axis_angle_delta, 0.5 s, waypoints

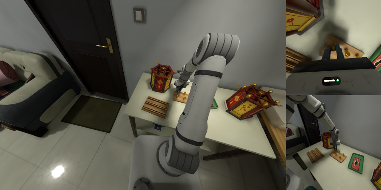R 577 -139 56, 0 0 -100, 33 -94 0, 17. Base. Camera -1 154 706, 62 3 -79, 5 -100 0

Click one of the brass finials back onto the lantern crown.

position: 5.2 2.9 18.1; rotation: -0.01 -0.01 -1.00 17.7; gripper: 0.0
base: 0.0 0.0 0.0
